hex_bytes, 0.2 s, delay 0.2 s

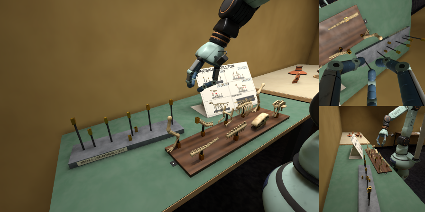R 113 146 511, -48 88 6, -78 -46 44, 24, tips 0 -25 145, 15 9 144, -15 8 144. Base. Camera 408, -4 39 92, 100 9 0

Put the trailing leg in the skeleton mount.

8F889694589279E619C6780078B8348A786184D74D86384D800800800
